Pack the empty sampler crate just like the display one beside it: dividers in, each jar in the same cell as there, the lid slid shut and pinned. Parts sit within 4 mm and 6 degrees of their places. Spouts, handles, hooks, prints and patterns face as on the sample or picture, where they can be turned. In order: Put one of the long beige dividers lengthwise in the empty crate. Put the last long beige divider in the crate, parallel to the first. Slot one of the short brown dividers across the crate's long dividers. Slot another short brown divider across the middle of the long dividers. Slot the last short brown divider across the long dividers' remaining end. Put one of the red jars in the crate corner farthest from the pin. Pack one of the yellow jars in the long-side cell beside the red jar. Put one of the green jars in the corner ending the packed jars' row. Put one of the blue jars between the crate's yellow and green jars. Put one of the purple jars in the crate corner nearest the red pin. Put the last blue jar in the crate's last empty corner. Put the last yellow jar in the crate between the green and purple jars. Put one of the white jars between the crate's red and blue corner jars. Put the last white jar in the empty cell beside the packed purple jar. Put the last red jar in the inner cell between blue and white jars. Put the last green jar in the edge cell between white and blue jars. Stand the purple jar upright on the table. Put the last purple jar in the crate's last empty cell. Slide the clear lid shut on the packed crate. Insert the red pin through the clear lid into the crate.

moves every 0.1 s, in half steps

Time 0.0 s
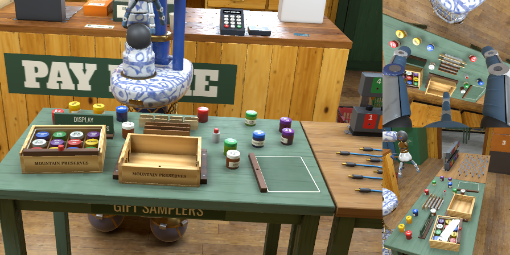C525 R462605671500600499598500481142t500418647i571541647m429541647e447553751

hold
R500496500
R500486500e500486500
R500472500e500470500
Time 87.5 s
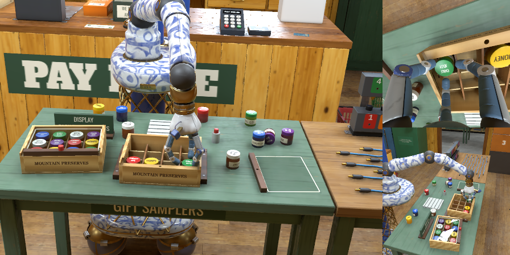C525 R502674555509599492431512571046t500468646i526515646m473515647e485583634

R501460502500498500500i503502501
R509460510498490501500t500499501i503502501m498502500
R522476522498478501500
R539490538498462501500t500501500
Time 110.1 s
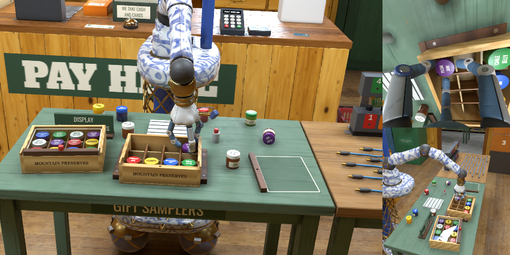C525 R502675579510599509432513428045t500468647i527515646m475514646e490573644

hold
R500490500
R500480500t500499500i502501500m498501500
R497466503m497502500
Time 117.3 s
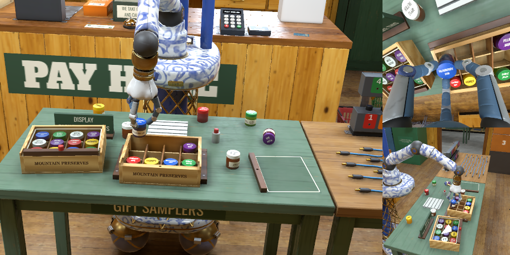C525 R464657581491599510567513427037t500474646i523513646m476513646e469563649

R504498492500494500500
R502498499498498501500
hold
hold
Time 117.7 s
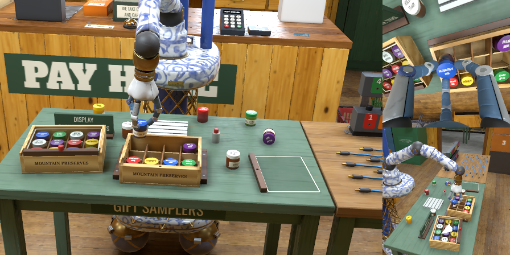C525 R465657580491599509569513429037t500474646i523513646m476513646e470563649

hold
hold
R498500501
R499500503
R497506505498500501500
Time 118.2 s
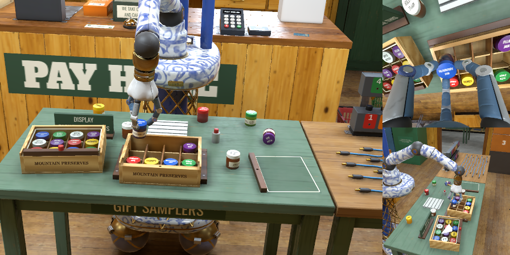C525 R465657580491599509569513429037t500474646i523513646m476513646e470563649

R495516506496500501500
R495532504
R498546501
R501556502
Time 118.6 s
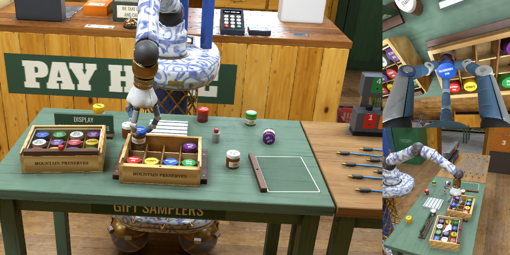C525 R464665581490599507569512429037t500474646i523513646m476513646e469565648

R501554502
R501546502
R500532500
R500520500
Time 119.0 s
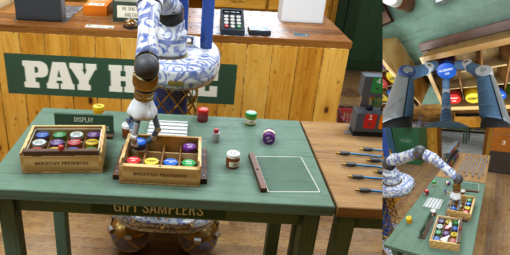C525 R464674581490599507569512429037t500474646i523513646m476513646e469570646

R500514500t500506498i493496498m508495497
Rt500502499i498499499m503498499
R500504500t500499500i501500500m499500500
Rt500499500i501501500m499501500
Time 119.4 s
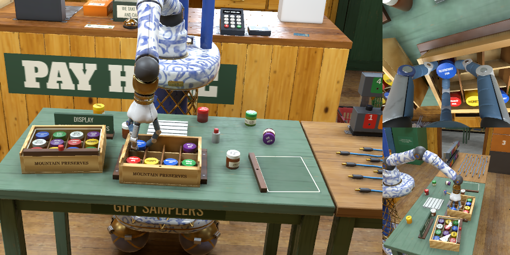C525 R464676581490599507569512429040t500473646i524514646m475514646e469571645

Rt500498500i501501500m498501500
Rt500498500i502501500m498501500
Rt500497500m498501500
R498498501m499500500
R498492501
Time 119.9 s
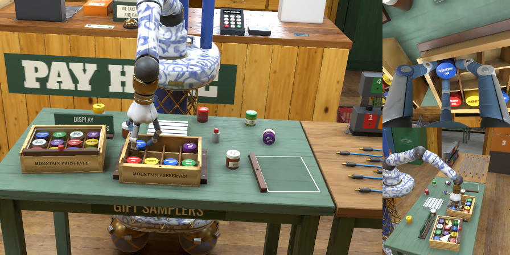C525 R464676581490599507569512429044t500471646i526515646m472515646e469571645

R499480503t500496500i502501500m499501500
R499460504t500494500i503502500
R496442508500496500500m498502500
R486442523500490500500t500497501
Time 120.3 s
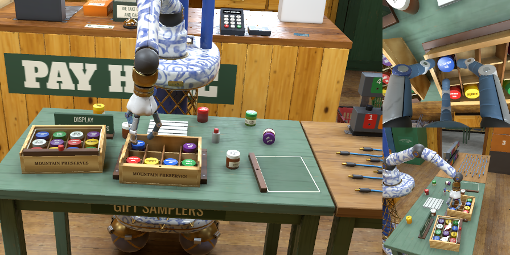C525 R464668581490599507570512429051t500466646i529516646m471516646e469566648

R473456542502482499500
R459474568501472497500t500501500
R446490588503462495500t500501500
R437496604503456495500
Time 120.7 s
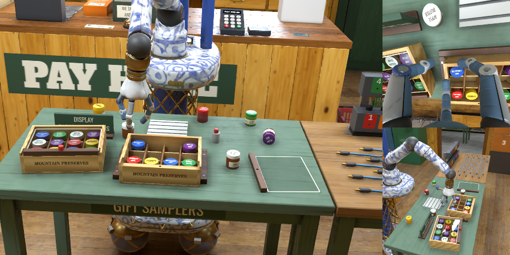C525 R456662595490599505582511444052t500466646i529517646m470517646e463553657

R432498610502454493500
R431498612502454493500
R431500614502452493500
R433500614500452494500
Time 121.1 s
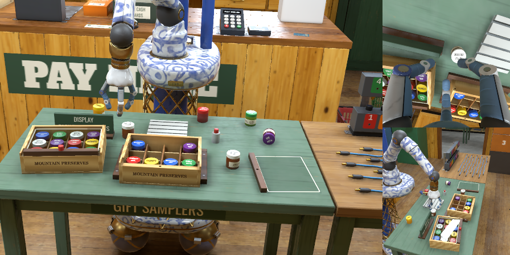C525 R441662618493600503597507476052t500466647i529517646m470517646e453542672

R431500614500452494500
R431500612500452494500
R433506607500454494500
R441514598500458494500
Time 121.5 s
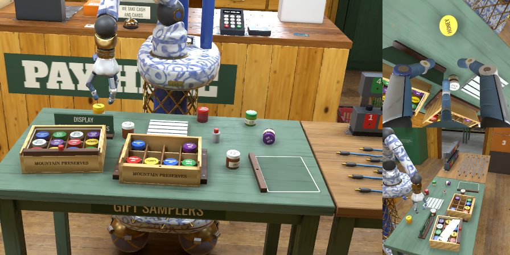C525 R427663642497600500599503510052t500466647i529517646m470517646e443536689

R447520584500464494500
R462522560501474496500
R478518536499484498500
R491510518
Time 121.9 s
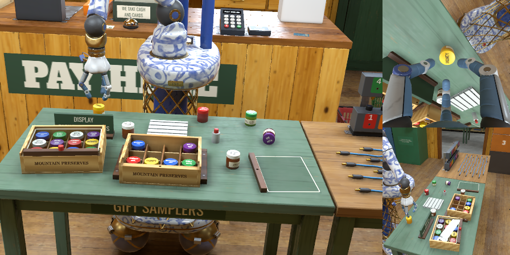C525 R419667655500600500595500530052t500466647i529517646m470517646e436537697

hold
R498500501
hold
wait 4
R500500500
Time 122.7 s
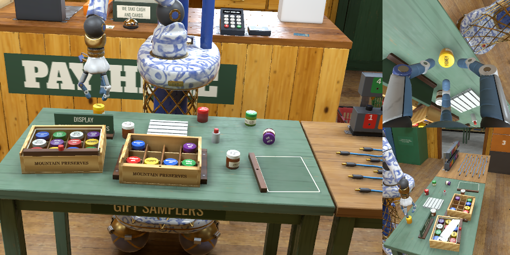C525 R418668656500600500595500530052t500466647i529517646m470517646e435537698

R498502501500498500500
R499510503
R499520503
R499528503
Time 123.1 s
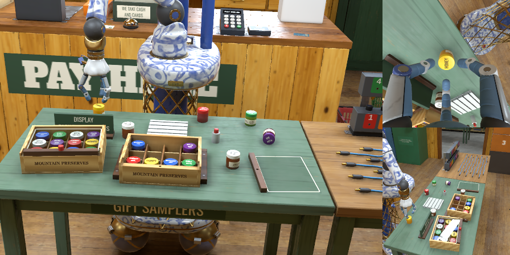C525 R418671657500600500595500531052t500466647i529517646m470517646e434538697

R500534500
R500534500
R500530500t500503500i498499500m502499500
R500518500t500505500i496498500m504498500
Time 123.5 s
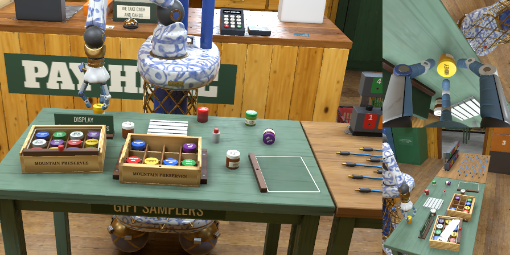C525 R418677657500600500595500531051t500467647i529517646m471517646e431542692

R501510502t500505500
Rt500505500i496498500m504498500
Ri497498500m504498500
R500500500t500505498i494496498m506496498
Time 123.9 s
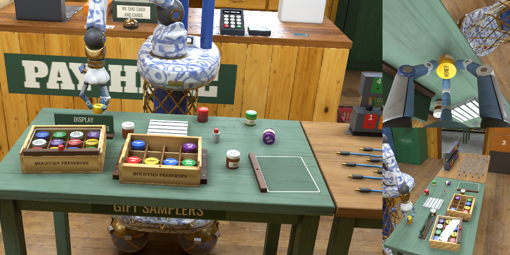C525 R418678657500600500595500531041t500473647i525514646m475515647e431543692

Rt500510496i487492495m514492495
Rt500514494i483490492m517490492
Rt500512495i485492493m515491493
R500496500t500510496i487493494m513492494
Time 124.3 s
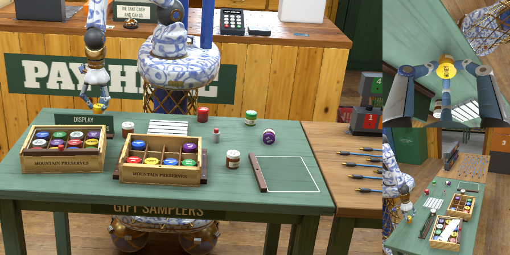C525 R418678657500600500595500531037t500474645i523513646m476514646e431543691

R500488500i487494495
R503470497500504500500t500509497
R509446489500508500500m513493495
R524428476502520499500i488494495
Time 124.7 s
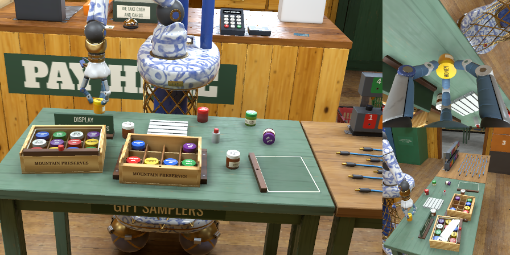C525 R419670655500600500596500527037t500474646i523513646m476513646e434540694

R543420457502534499500
R561432434501550497500
R576456417501564497500
R585478410501572497500t500509497i489494495m512493495
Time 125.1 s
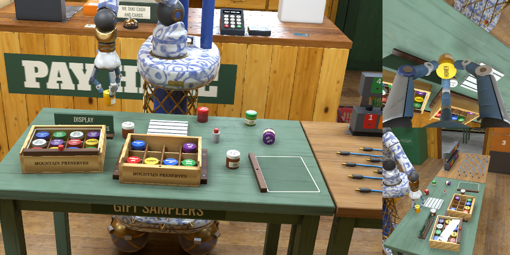C525 R430659643501600500600499494037t500474646i523513646m476514646e446533692

R590492406502574499500
R590500406500576500500
R590502406499576498500i489495496
R591500404499576498500
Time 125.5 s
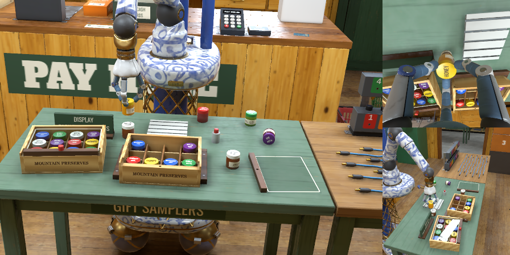C525 R452658621502600500578499438037t500474646i523513646m476513646e456536678

R591500404502576499500
R591500404502578499500
R590500406501576497500
R590500406499576498500
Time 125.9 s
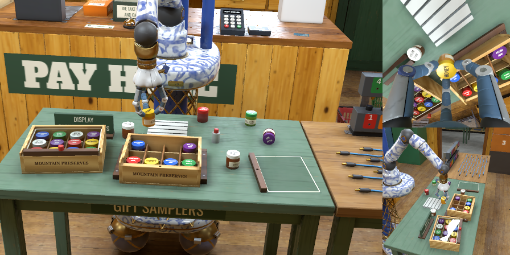C525 R471658600503600501533500406037t500474646i523513646m476514646e468543665

R589500404500576500500
R591500404502576499500
R590500406501576497500
R583500411499572498500
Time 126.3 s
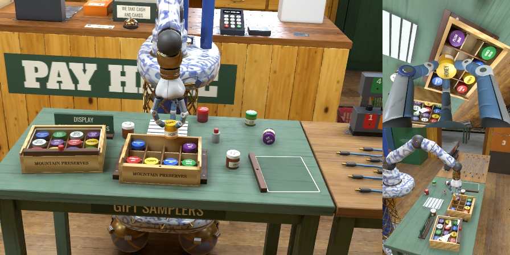C525 R491658580504600501478502402037t500474646i523513646m476514646e482555653

R575500419500564500500
R558500438500550500500
R539500458499534498500
R520500477499520498500
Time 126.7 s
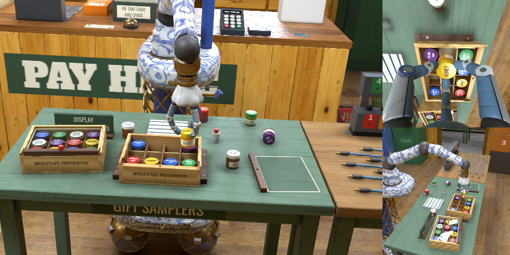C525 R502658569505600500448503414037t500474646i523513646m476514646e491569646

R505498490
R501498496498502501500
hold
hold
R498500501
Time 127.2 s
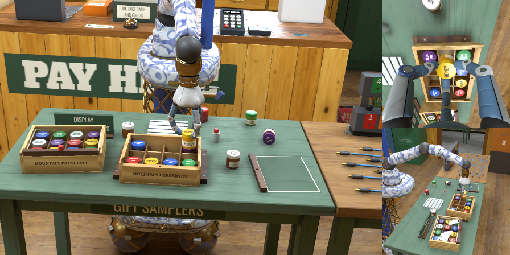C525 R503658568505600499447502416037t500474646i523513646m476514646e491571645

hold
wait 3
R500502500
R500512500498502501500
R500526500
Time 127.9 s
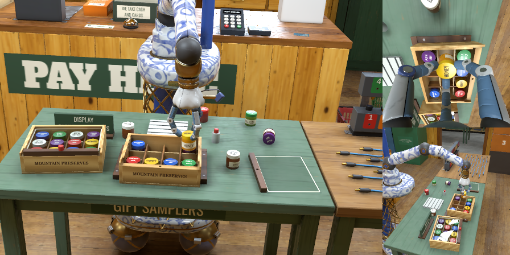C525 R503660568504600499446501416037t500474646i523513646m476514646e492571645

R500542500
R500552500
R500554500
R500548500
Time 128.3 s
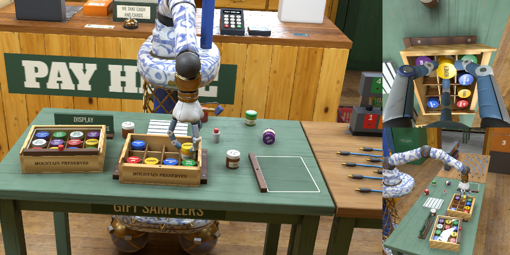C525 R503669568504600499446501416037t500474646i523513646m476514646e492576643

R500536500
R500522500
R501514502t500508497m511493495
R500510500t500506498i492496497m508495497
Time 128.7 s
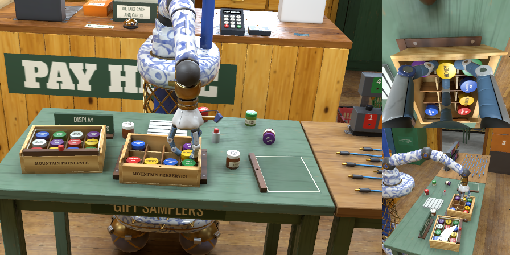C525 R503676568504600499446501416037t500474646i523513646m476513646e492579642

R500506500501500502500t500502499i497499499m503498499
R500502500t500499500i501500500m500501500
Rt500499500i501501500m499501500
Rt500498500i501501500m499501500
